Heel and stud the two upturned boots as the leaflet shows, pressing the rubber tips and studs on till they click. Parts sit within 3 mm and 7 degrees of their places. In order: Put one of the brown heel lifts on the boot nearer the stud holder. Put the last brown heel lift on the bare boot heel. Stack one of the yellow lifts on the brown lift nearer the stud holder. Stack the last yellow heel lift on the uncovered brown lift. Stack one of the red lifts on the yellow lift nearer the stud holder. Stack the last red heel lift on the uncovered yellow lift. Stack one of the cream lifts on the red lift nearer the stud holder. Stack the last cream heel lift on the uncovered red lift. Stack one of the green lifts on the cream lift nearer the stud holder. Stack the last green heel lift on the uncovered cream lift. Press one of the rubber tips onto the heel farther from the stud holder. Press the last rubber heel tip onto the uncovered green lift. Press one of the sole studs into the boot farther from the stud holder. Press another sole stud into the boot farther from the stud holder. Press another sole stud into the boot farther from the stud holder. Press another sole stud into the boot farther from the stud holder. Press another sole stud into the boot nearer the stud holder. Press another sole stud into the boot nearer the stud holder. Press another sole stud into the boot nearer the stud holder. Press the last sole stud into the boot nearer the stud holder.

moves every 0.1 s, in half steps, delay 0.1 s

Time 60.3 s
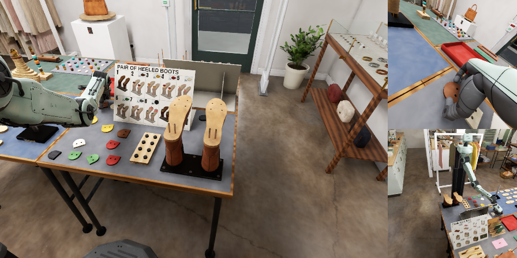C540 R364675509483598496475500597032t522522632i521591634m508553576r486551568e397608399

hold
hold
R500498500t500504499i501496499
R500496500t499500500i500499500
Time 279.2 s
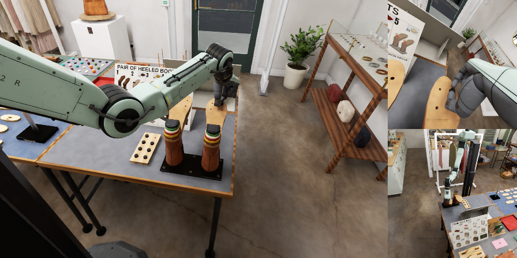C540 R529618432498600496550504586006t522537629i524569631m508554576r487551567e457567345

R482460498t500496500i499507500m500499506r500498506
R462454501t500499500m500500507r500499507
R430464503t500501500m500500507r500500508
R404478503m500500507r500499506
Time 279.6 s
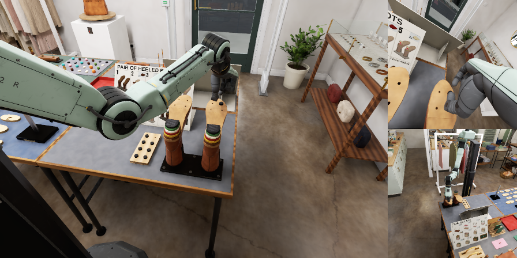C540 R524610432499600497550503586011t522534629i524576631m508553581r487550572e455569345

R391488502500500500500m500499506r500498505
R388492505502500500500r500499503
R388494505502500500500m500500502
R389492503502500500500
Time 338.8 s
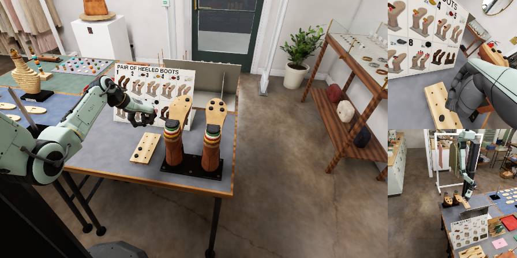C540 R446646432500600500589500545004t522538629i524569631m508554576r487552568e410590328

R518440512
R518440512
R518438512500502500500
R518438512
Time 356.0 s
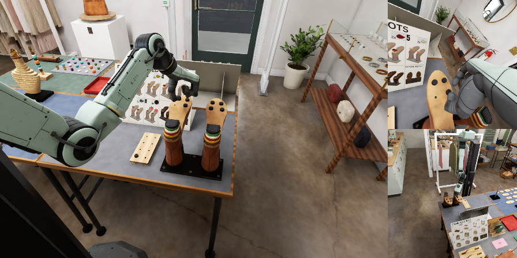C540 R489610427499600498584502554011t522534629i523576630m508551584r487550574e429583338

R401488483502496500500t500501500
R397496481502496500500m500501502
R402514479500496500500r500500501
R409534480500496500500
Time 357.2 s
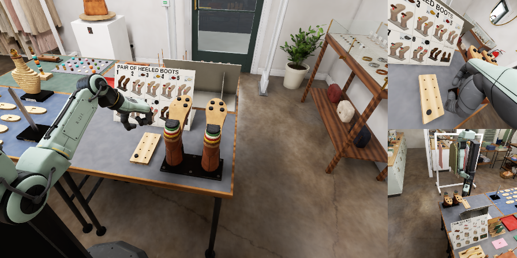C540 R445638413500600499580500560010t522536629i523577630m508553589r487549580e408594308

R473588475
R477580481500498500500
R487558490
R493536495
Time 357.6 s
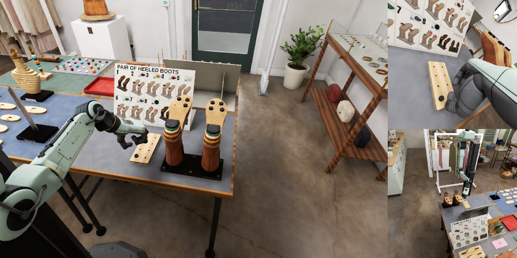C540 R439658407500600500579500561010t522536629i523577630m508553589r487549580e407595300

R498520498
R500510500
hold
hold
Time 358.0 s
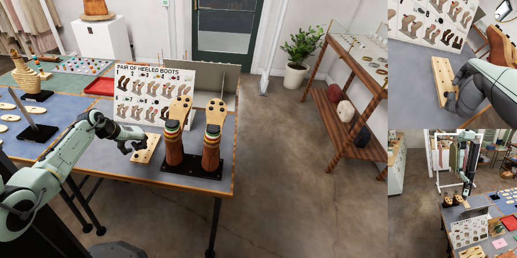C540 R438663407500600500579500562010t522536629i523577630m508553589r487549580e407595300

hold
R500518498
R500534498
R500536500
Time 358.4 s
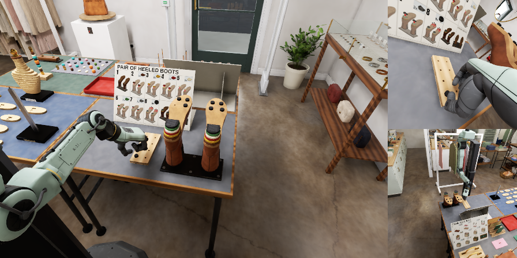C540 R438666407500600500579500562010t522536629i523577630m508553589r487549580e407595300

R500530502
R500520500
R500510500
hold
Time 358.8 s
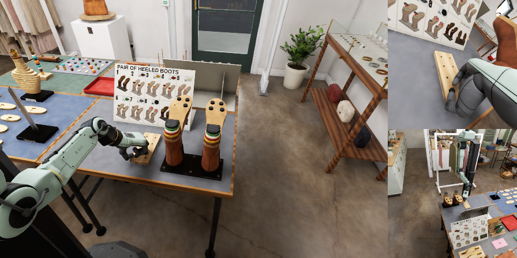C540 R438672407500600500579500562010t522536629i523577630m508553589r487549580e407595302

R500500500
Rt500501500i500499500
Rt500505500i500495500
hold
Ri500495500
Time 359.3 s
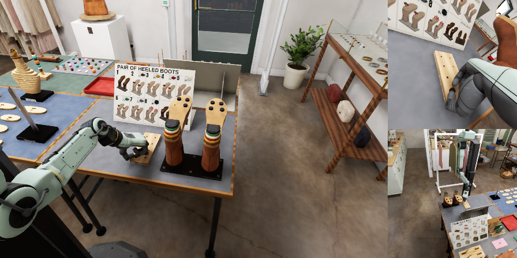C540 R438672407500600500579500562006t522538629i524574631m508553589r487549580e407595302

Rt500497500i500495500
Ri500495500
Ri500495500
Ri500498500
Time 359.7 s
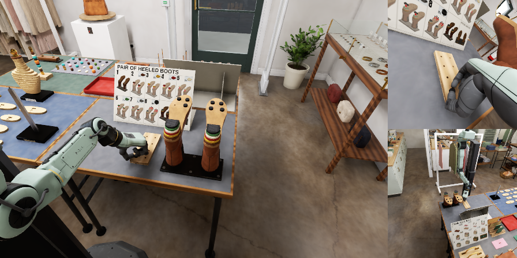C540 R438672407500600500579500562005t522537629i524569631m508553589r487549580e407595302

Rt500502499i500498499r500500499
Rt501505498i501496497m500500497r500500497
Rt501508497i501494496m500500496r500500496
Ri501493496
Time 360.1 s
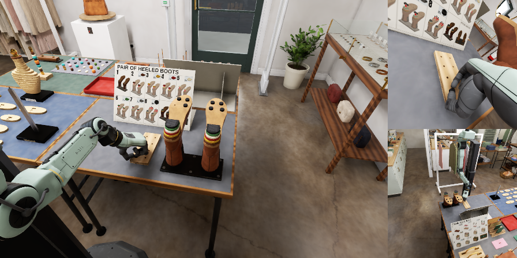C540 R438672407500600500579500562004t522537629i524568631m508553588r487549578e407595302

Rt501508497i502492496m500500496r500500497
Rm500500496r500500497
Rm500500496r500500497
Ri501492496m500500496r500501497
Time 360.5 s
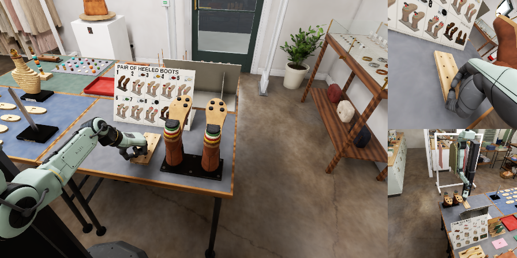C540 R438672407500600500579500562004t522537629i525568631m508553582r487549574e407595302

Rt501508497m500500496r500501497
hold
R500498500m500501497r500501497
R500494500
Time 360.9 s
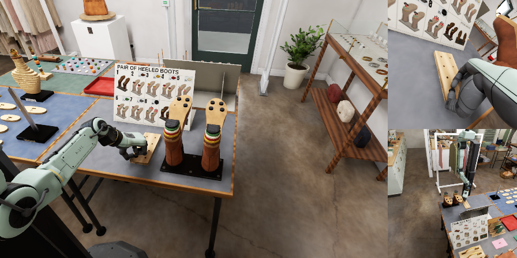C540 R438672407500600500579500562004t522538629i525568631m508553578r487550570e407595302

R500490500
R500486500r500501499
R500480500
R500474500
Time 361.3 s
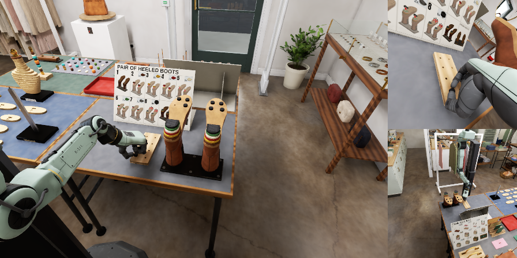C540 R438669407500600500579500562005t522537629i525568631m508554576r487551568e407595301

R502460502
R505448505
R510442511
R514440516
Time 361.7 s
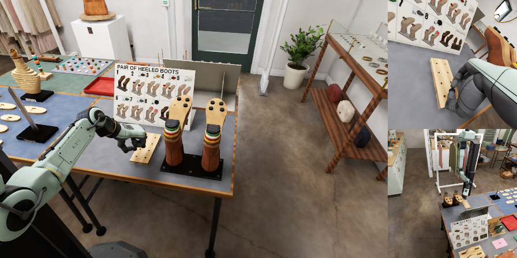C540 R439660408500600500579500562005t522537629i525568631m508554576r487551568e407595300

R519440520
R521440523
R521442523
R521442521500502500500
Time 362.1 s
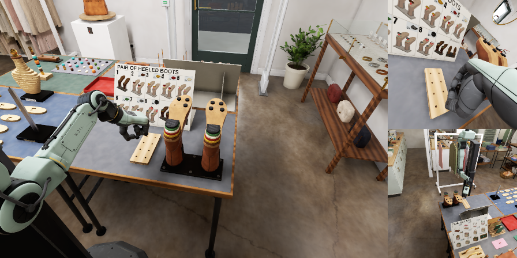C540 R443646412500600500579500562005t522537629i525568631m508554576r487551568e408594304

R521440519
R519440520
R519438520
R519440520
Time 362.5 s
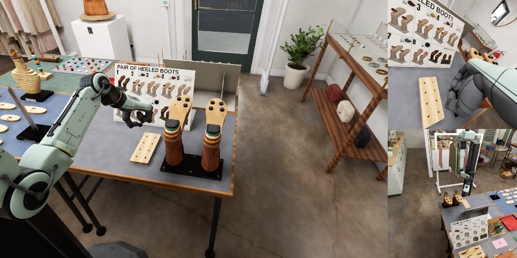C540 R447633417500600500579500561005t522537629i525568631m508554576r487551568e409594311

R519440520
R519440522
R521442521
R527444521500502500500
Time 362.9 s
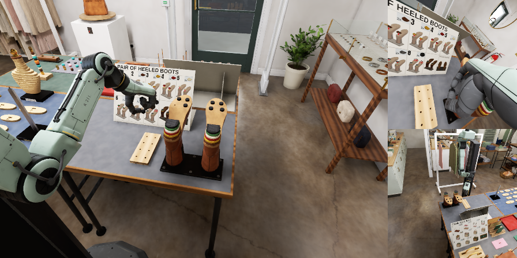C540 R451620421500600500579500561005t522537629i525568631m508554576r487551568e412592319

R537448519t502509496i501493497m500500499
R543456521
R553468517
R560478514
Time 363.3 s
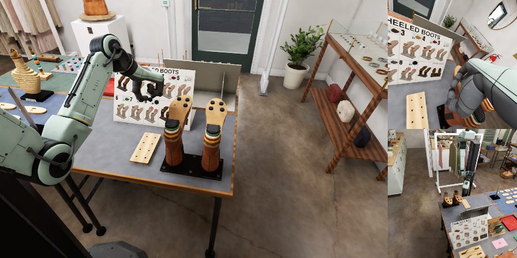C540 R460609426500600500580500560004t523538629i525568632m508554576r487551568e416589328

R564486512500502500500
R564494510
R563506506
R559518504
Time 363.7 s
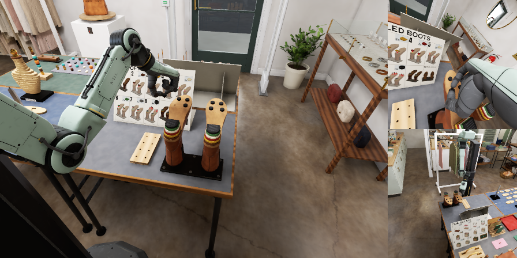C540 R474607428499600500580501560004t523538629i525568632m508554575r487551568e422586334

R541526503
R522528501
R508520501
hold
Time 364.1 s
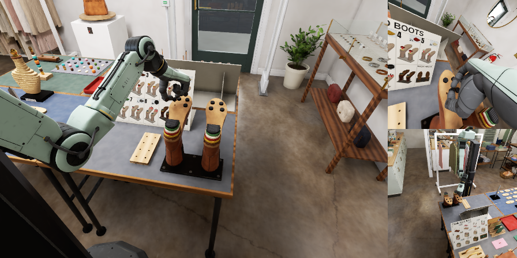C540 R482613429499600500580501560004t523538629i525568632m508554575r487551568e425585335

hold
hold
hold
R496506501496500501500
R494512503492500501500
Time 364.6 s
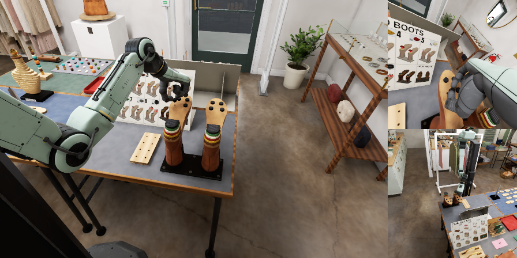C540 R482613429500600500580500560004t523538629i525568632m508554575r487551568e425586335

R496512503
R500510502
R502508500
R504504497
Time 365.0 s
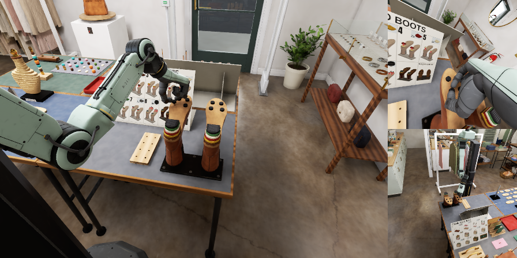C540 R481616430499600497580503560004t523538629i525568632m508554575r487551568e425585336

R504504497
R502504500500500502500
R500504500
R500504500
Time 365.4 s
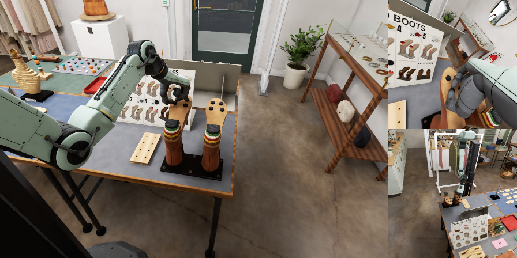C540 R482617429499600497580503560004t523538629i525568632m508554575r487551568e425585336

hold
R498502500
hold
R500502500
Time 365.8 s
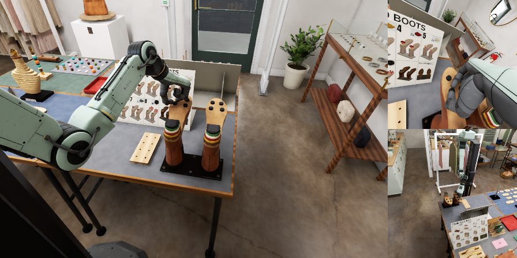C540 R482617429498600497580503560004t523538629i525568632m508554575r487551568e425585336

hold
hold
R500502500
R500506500
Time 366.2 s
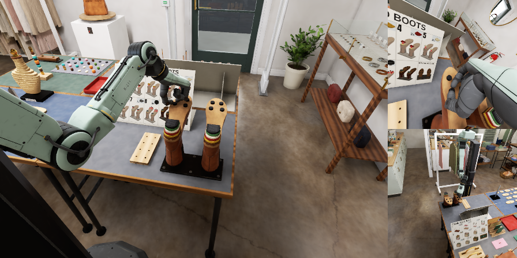C540 R482618429498600497580503560004t523538629i525568632m508554575r487551568e425585336

R500508500
R500508498
R500508500
hold
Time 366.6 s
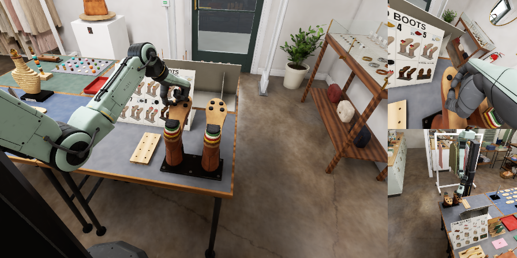C540 R482618429498600497580503560004t523538629i525568631m508554575r487551568e425585335

hold
R500506500t500505498i500496498
R498502500t500500501i500499500
R500498500t500499500i500501500
R500492498
R500480498t500498500i500502500
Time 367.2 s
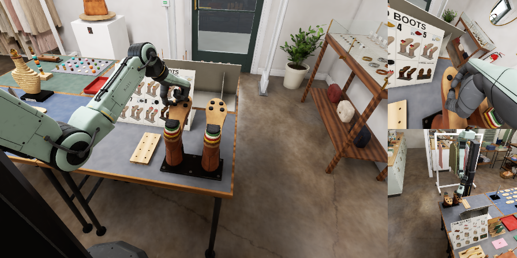C540 R482618429498600497580503560005t523537629i525568631m508554575r487551568e425585336

R498470500t500499500i500504500m500499505r500499504
R498456498t500496500i499507500m500498508r500498507
R495444493t500494500i499509499m500499510r500497508
R482434474504500497500t500491500i498510499m500500508r500499506
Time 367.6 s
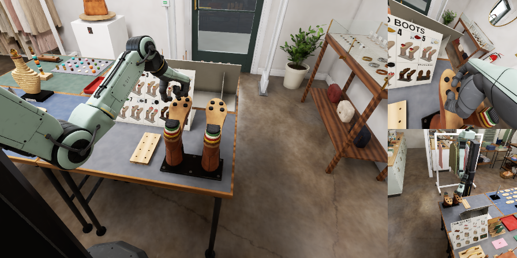C540 R481612429498600497580503560008t523535629i524573631m508552580r487550572e426585337

R468428458506500497500t499491499i498511499m500501505r500499505
R461428451t498489505i498511500m500500503r500500503
R464432454500500500500t498492506i499508502m500500502
R478444471t499496503r500500501
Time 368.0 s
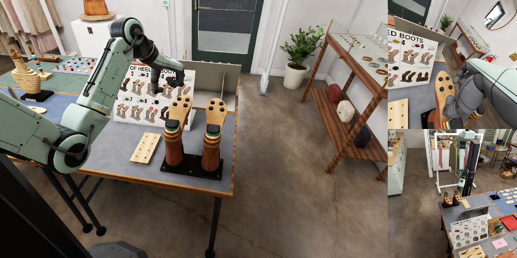C540 R476597422500600501580500559027t522524630i522586630m508552588r487548579e424586334

R490456487t500500499
R497476496t501502497
R500492500
hold
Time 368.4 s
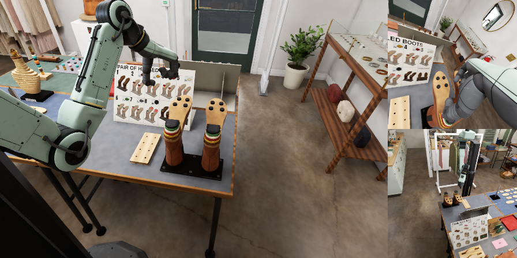C540 R472587417500600500580500559032t521521632i522591632m508552589r487548580e424585336

Rt500500499
hold
hold
hold
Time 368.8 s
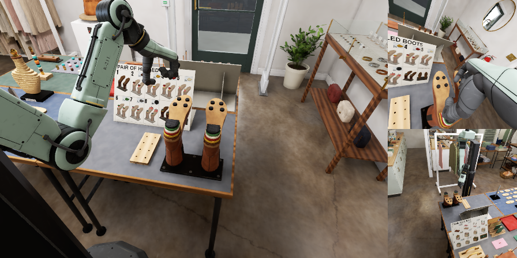C540 R472587417500600500580500559031t522522630i522591632m508552589r487548580e424585336

hold
hold
hold
hold
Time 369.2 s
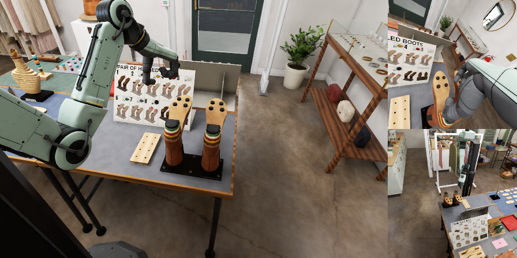C540 R472587417500600500580500559031t521522630i522591632m508552589r487548580e424585336

hold
hold
hold
hold
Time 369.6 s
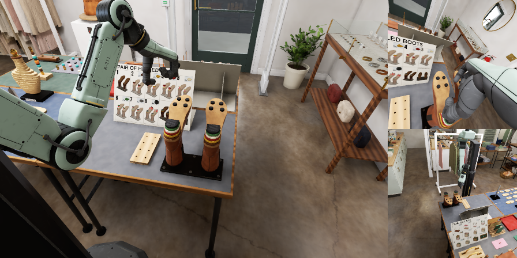C540 R473587417500600500580500559031t521522630i522591632m508552589r487548580e424585336

done
